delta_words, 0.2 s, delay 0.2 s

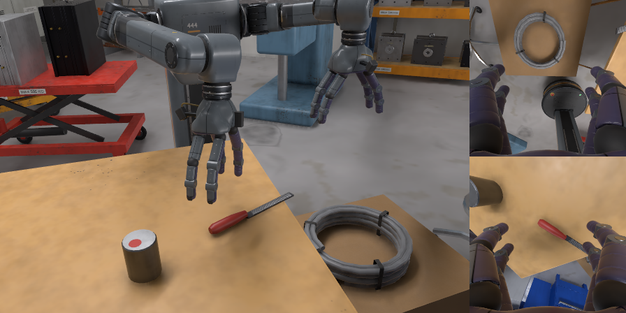R -58 441 748, -6 98 -17, 32 18 93, 142, tips 22 -81 176, 22 81 177, -22 81 177, -22 -81 177. L 288 397 1022, 0 100 0, -94 0 -33, 151, tips 22 88 176, 22 -88 176, -22 -88 176, -22 88 176. Camera 1276, -2 46 89, 100 4 0

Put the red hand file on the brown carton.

R right 5 down 15 near 3 tipaway 1 ccw 16 tipleft 3 close 27t500512500i500482500m500482500r500518500 L right 0
